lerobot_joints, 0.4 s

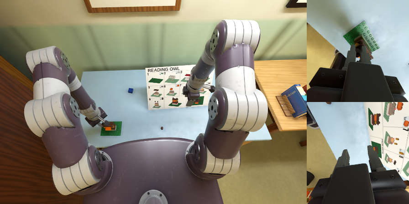R joints 9 26 33 105 1 16 -95, 388 -241 214, 0 0 -100, 100 -9 0, 49. L joints 15 50 25 112 -1 -7 25, 341 263 108, 1 0 -100, 64 -77 0, 15. Torso joints 789. Base. Camera 8 -7 927, 48 -5 -88, -10 -99 0
{"right_j1.pos": 9.3, "right_j2.pos": 25.5, "right_j3.pos": 33.1, "right_j4.pos": 105.4, "right_j5.pos": 0.9, "right_j6.pos": 15.8, "right_j7.pos": -95.1, "right_grip.pos": 52, "left_j1.pos": 14.9, "left_j2.pos": 49.7, "left_j3.pos": 24.6, "left_j4.pos": 112.3, "left_j5.pos": -0.5, "left_j6.pos": -7.0, "left_j7.pos": 25.2, "left_grip.pos": 15, "t1.pos": 789.2, "forward.pos": 0.0, "left.pos": 0.0, "turn_left.pos": 0.0}

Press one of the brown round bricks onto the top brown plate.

{"right_j1.pos": 9.3, "right_j2.pos": 25.6, "right_j3.pos": 33.2, "right_j4.pos": 105.4, "right_j5.pos": 0.9, "right_j6.pos": 15.8, "right_j7.pos": -95.1, "right_grip.pos": 52, "left_j1.pos": 14.8, "left_j2.pos": 50.5, "left_j3.pos": 24.8, "left_j4.pos": 111.7, "left_j5.pos": -0.5, "left_j6.pos": -7.5, "left_j7.pos": 25.1, "left_grip.pos": 0, "t1.pos": 789.2, "forward.pos": 0.0, "left.pos": 0.0, "turn_left.pos": 0.0}
